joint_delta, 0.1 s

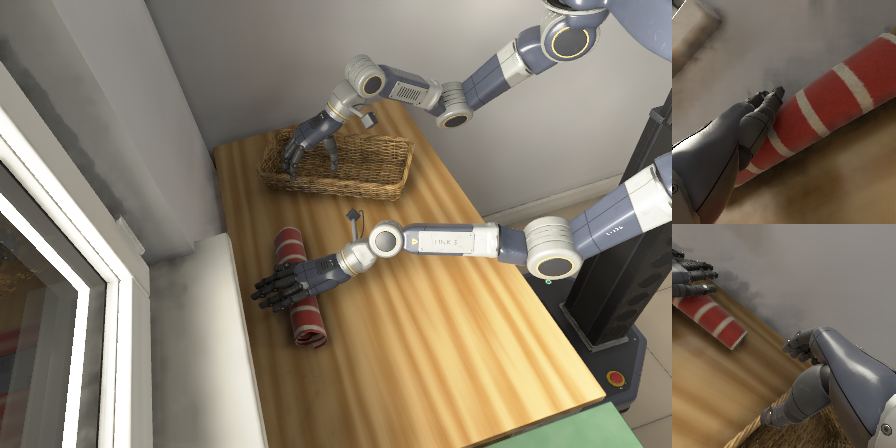R joints 30 50 -35 85 26 -78 8, 642 -233 982, 17 1 -98, 98 9 17, 84, tips 15 -3 124, 21 96 125, 4 97 125, -13 97 122, -27 94 107. L joints -23 47 0 42 -40 -33 45, 743 0 848, 45 0 -89, -89 -1 -45, 29, tips 56 -104 74, 27 -144 97, 4 -153 102, -17 -141 103, -40 -123 85. Torso joints 568. Base. Camera 705 570 1685, -8 -66 -75, -96 25 -12

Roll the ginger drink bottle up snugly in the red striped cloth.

R500501500499501500500501t500500500i500500500m500500500r500500500l499503499 L506533499446485517516501t499501501i500500500m500500500r499496494l500500500
